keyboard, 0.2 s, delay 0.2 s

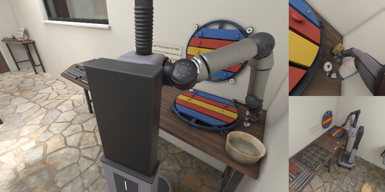R 610 547 637, 0 100 0, 88 0 48, 42, tips 12 12 104, 20 67 105, 5 66 105, -8 34 55. Base. Camera 594, 0 51 86, 100 0 0

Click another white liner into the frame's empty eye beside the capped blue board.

> f9 x2 thumb 0 2 0 index -1 -1 0 middle 0 -2 0
